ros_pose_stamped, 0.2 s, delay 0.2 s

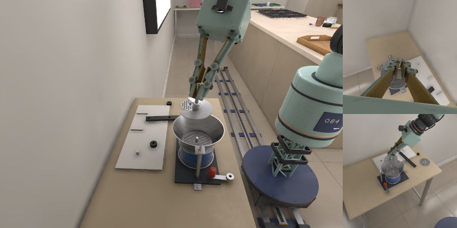R 379 -670 282, 51 -31 -80, -50 -87 2, 9. Camera 810 -715 527, -80 -6 -60, -6 100 -2
pose: {position: {x: 0.3787, y: -0.6700, z: 0.2820}, orientation: {x: 0.917, y: -0.243, z: 0.304, w: 0.091}}
gripper: {position: 0.0086}

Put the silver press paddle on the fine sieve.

pose: {position: {x: 0.3759, y: -0.6579, z: 0.2001}, orientation: {x: 0.924, y: -0.217, z: 0.307, w: 0.074}}
gripper: {position: 0.0000}
